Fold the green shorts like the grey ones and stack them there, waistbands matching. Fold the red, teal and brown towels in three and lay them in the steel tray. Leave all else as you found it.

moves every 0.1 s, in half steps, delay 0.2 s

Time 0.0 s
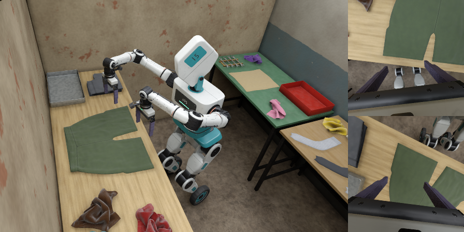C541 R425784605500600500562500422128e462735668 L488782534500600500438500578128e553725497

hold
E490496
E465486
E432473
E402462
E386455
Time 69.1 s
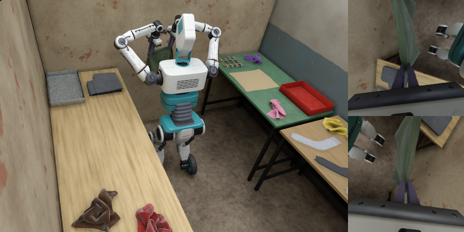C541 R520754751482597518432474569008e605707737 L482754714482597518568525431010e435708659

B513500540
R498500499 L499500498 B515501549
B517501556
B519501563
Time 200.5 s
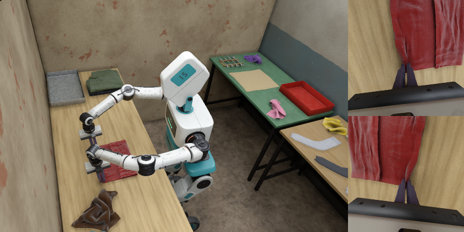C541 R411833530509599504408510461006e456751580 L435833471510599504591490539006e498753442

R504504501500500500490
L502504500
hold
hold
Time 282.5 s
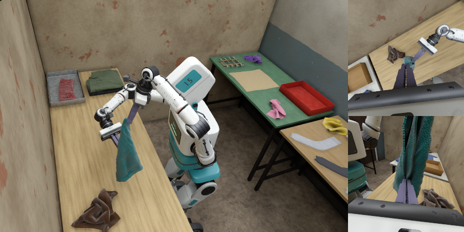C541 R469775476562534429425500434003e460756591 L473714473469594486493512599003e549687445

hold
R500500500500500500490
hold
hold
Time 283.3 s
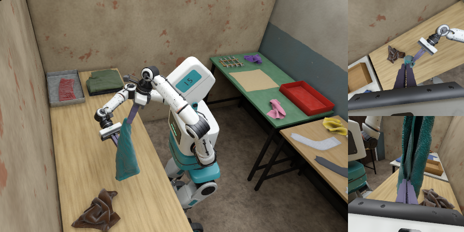C541 R469775476562534429425500434003e460756591 L473714473469594486493512599003e549687445

hold
hold
hold
hold
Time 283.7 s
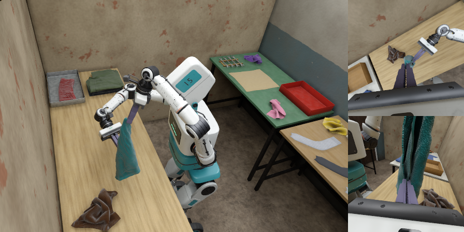C541 R469775476562534429425500434003e460756591 L473714473469594486493512599003e549687445

hold
hold
hold
hold
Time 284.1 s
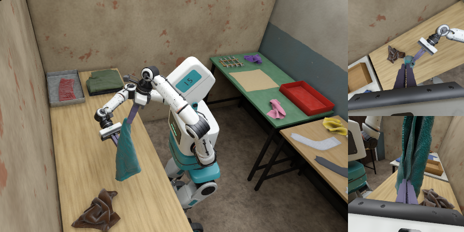C541 R469775476562534429425500434003e460756591 L473714473469594486493512599003e549687445

hold
hold
hold
hold
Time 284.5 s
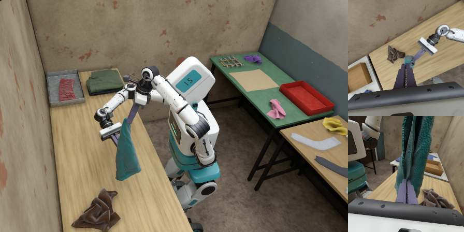C541 R469775476562534429425500434003e460756591 L473714473469594486493512599003e549687445

hold
hold
hold
hold
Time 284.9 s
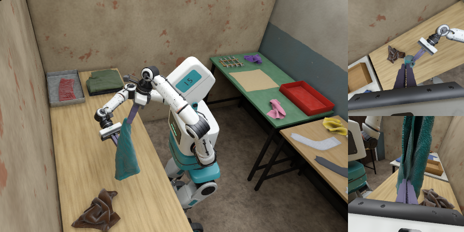C541 R469775476562534429425500434003e460756591 L473714473469594486493512599003e549687445

hold
hold
hold
hold
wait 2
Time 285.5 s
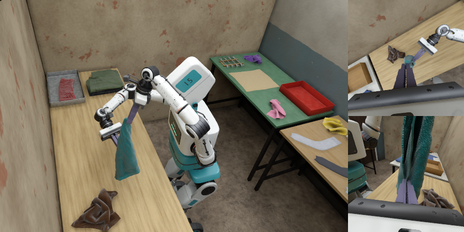C541 R469775476562534429425500434003e460756591 L473714473469594486493512599003e549687445

hold
hold
hold
R496500509501502502500 L498500500498504500500
R487498519505502505500 L494502500498508500500
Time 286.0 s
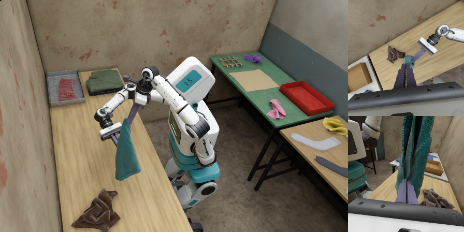C541 R469775476562534429425500434003e460756591 L473714473469594486493512599003e549687445

R478494529510504509500 L490504499496514499500
R472492538515506514500 L486506498492520500500
R465490547518506517500e510450525 L482506497490524499500
R462486550518506517500 L482506499490526498500
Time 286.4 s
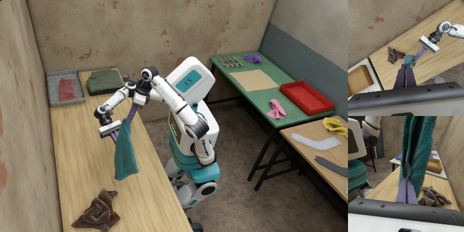C541 R466775480559539429423500436003e461753594 L472714473468594487499514599003e548687445

R458480549518508519500 L480508497488528497500
R460480550520508520500 L480508497488528499500
R462478550520510520500 L480508497488530499500
R461474548520510520500 L480506497488530499500
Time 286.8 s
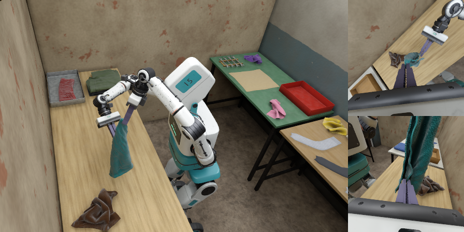C541 R458772490549556433420497440003e463743599 L468716473467593486519521596003e544689445

R461472546520510520500 L480508499488528499500e491504504
R462472542517510521500e519454507 L480508499488530497500e491504504
R462468542517510521500e521454507 L480506499488530497500
R462468542517510521500 L480508497488528499500
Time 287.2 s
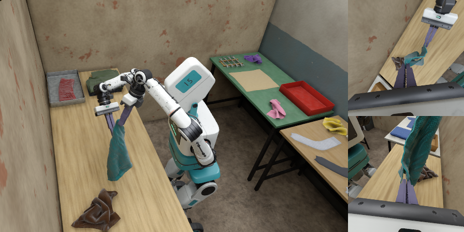C541 R449766501534572440417494445003e467734603 L463718472465592485540529587003e542691444

R465466541517510521500 L480508497486528498500
R465464539517512521500 L480506497486530498500
R466462537517512523500 L480508499488530497500
R466462535517512523500 L480508497488528497500
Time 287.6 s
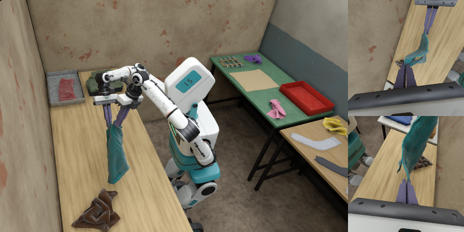C541 R441759510518583448414487450003e471725604 L459719472463592484558536573004e539692444

R466460535515512522500 L480508499486528498500
R467456533515512522500 L480508499486528498500
R467454531515510522500 L480508499486530497500e491504504
R468454529515510522500 L480508497488528497500
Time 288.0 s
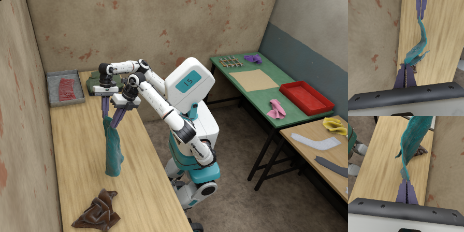C541 R434752517501590457413480456003e475717604 L455721471462591484572540557004e535694444

R468450529513512522500 L480508497492518500500
R471448526512512524500e526464486 L480508499495508503500
R474448522512512524500 L482506499
R477452517511510521500 L484506498
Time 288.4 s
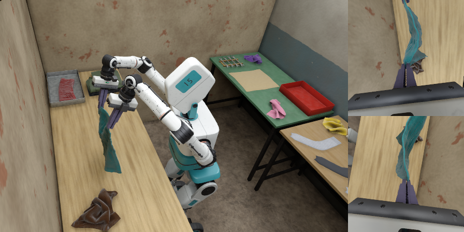C541 R426740525480593469414468461003e479710601 L450723471460590483583543536004e533695445

R480460513508508517500 L484506498500500502500
R483466510507506514500 L486504498
R488474505506506510500 L492502500
R493482502504504507500 L496502499498500501500
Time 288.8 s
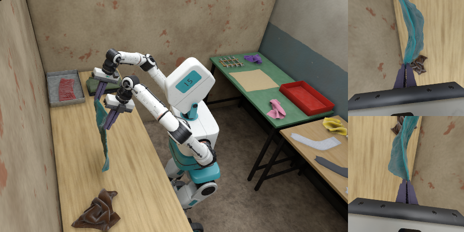C541 R421729529464591478416458464003e484704597 L446725470459589483582545535004e531696445

hold
R500498502
hold
L500500500
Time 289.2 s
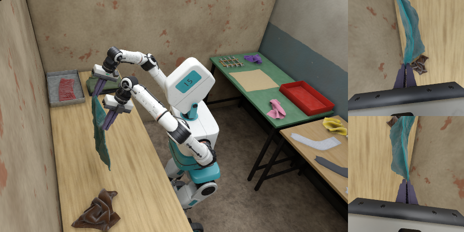C541 R419725530459589482418455465003e485702595 L445725470458589482582546535004e530697446

hold
hold
hold
hold
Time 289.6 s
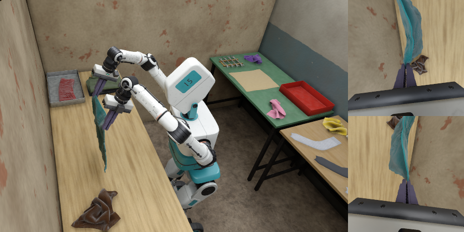C541 R419725530459589482418455465003e485702595 L445725470458589482582546535004e530697446

hold
hold
hold
hold
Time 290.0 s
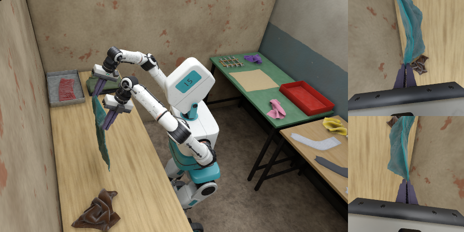C541 R419725530459589482418455465003e485702595 L445725470458589482582546535004e530697446

hold
hold
hold
hold
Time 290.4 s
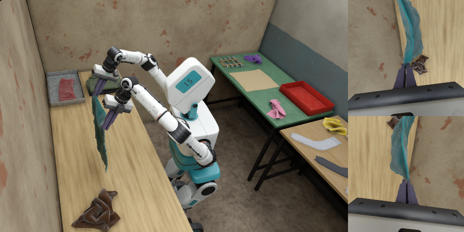C541 R419725530459589482418455465003e485702595 L445725470458589482582546535004e530697446

hold
hold
hold
hold
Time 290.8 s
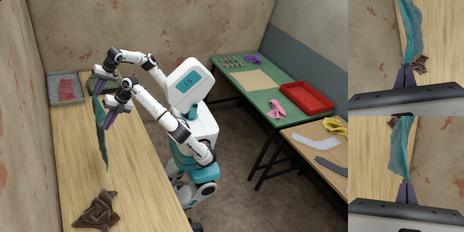C541 R419725530459589482418455465003e485702595 L445725470458589482582546535004e530697446

hold
hold
hold
hold
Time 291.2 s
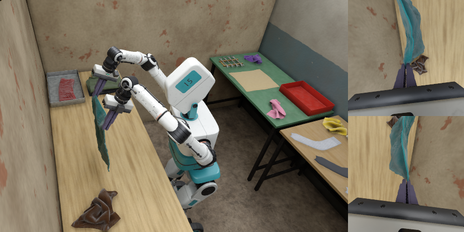C541 R419725530459589482418455465003e485702595 L445725470458589482582546535004e530697446

hold
hold
hold
hold
